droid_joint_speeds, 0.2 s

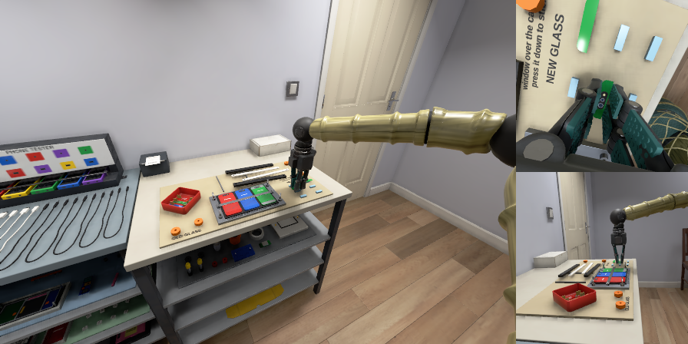R joints 122 39 58 96 -66 -78 -64, 784 -203 42, 0 0 -100, -93 -36 0, 13. Torso joints 400. Camera 141 -5 474, 87 -4 -50, -5 -100 0

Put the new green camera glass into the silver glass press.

[0.08, -0.13, 0.13, -0.11, 0.13, -0.16, 0.05, 0.90, 0.003]
